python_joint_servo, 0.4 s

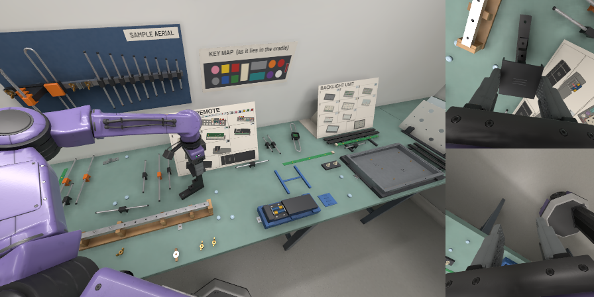R joints 127 109 75 112 -33 -149 -15, 331 -540 1093, 0 0 -100, -98 18 0, 50. L joints 121 48 53 107 -49 -87 31, 491 222 1012, 0 1 -100, 69 73 1, 57. Torso joints 804. Base. Head 14 46. Camera 129 20 1522, 68 17 -72, 25 -97 0
right.servo_j([2.218, 1.903, 1.305, 1.948, -0.572, -2.592, -0.266])
right.gripper.move(0.050)
left.servo_j([2.110, 0.838, 0.926, 1.860, -0.849, -1.512, 0.547])
left.gripper.move(0.057)
torso.move(0.804)
base.move(0.000, 0.000, 0.000)
head.move(0.248, 0.798)

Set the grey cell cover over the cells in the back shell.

right.servo_j([2.217, 1.902, 1.307, 1.947, -0.569, -2.594, -0.265])
left.servo_j([1.975, 0.483, 1.032, 1.738, -0.851, -1.411, 0.590])
left.gripper.move(0.052)
